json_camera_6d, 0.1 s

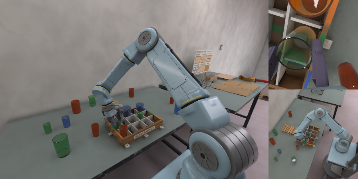R -106 187 650, 30 93 18, -45 31 -84, 52. Base. Camera 476, 1 -94 -35
{"arm": {"position": [-0.106, 0.187, 0.650], "rotation": [0.840, -0.173, -0.514, -0.449, 0.310, -0.838], "gripper": 0.052}, "base": [0.000, 0.000, 0.000]}

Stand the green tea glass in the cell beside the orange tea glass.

{"arm": {"position": [-0.106, 0.182, 0.648], "rotation": [0.841, -0.172, -0.513, -0.448, 0.310, -0.839], "gripper": 0.059}, "base": [0.000, 0.000, 0.000]}
